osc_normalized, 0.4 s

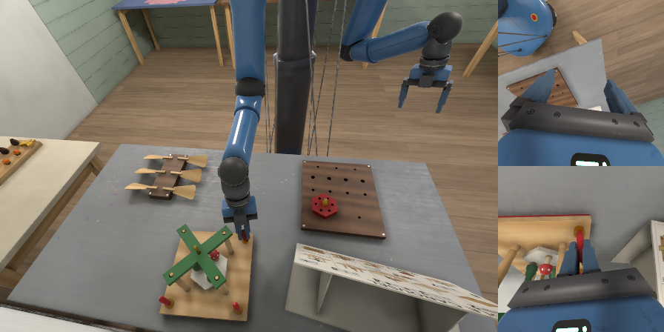R 536 -358 58, 33 -3 -94, 9 100 0, 13. L 310 287 233, 19 6 -98, 73 66 18, 94. Base. Camera 845 -347 721, -65 6 -76, 19 98 -8

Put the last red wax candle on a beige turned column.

[0.001, 0.001, -0.018, 0.000, 0.000, 0.000, 0.41, 0.000, 0.000, 0.000, 0.000, 0.000, 0.000, -1.00, 0.000, 0.000, 0.000]
